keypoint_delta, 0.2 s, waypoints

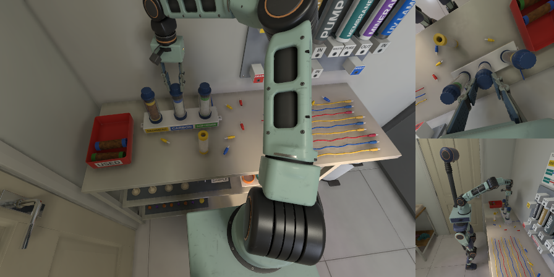R -127 513 581, 0 100 0, -100 0 8, 38. Base. Head -8 57. Camera 743, 0 84 55, 100 0 0

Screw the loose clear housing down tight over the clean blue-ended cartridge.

R501501501482500478516500522 B500500500
